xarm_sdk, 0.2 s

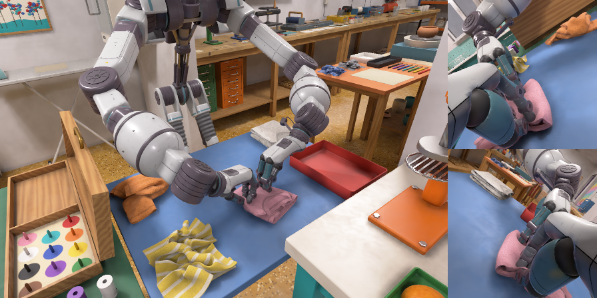R 789 -241 25, -4 30 -95, -13 94 30, 0, tips 21 53 151, 27 71 154, 6 68 153. L 779 -135 24, 3 -29 -95, -13 95 -30, 0, tips 20 -54 151, 38 -63 153, 5 -67 154. Base. Camera 1302 -621 585, -73 46 -51, 55 83 -5
right.set_servo_cartesian([788.5, -241.2, 24.5, 162.3, 0.1, -172.3])
right.set_gripper_position(0)
right.move_thumb(21.5, 52.5, 150.6)
right.move_index(27.1, 71.4, 154.3)
right.move_middle(6.0, 67.9, 152.8)
left.set_servo_cartesian([779.3, -134.7, 23.8, -162.7, -0.3, -172.3])
left.set_gripper_position(0)
left.move_thumb(20.4, -54.5, 150.5)
left.move_index(37.9, -63.2, 152.8)
left.move_middle(5.0, -67.3, 153.6)
base.move(0.0, 0.0, 0.0)

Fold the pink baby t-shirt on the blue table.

right.set_servo_cartesian([788.5, -241.2, 27.5, 162.4, -0.2, -172.3])
right.move_thumb(25.5, 78.6, 138.1)
right.move_index(28.7, 48.1, 144.2)
right.move_middle(6.7, 58.9, 148.7)
left.set_servo_cartesian([780.2, -133.7, 26.8, -162.9, -0.4, -172.2])
left.move_thumb(25.4, -81.5, 137.5)
left.move_index(28.9, -47.2, 145.8)
left.move_middle(7.1, -56.2, 148.5)
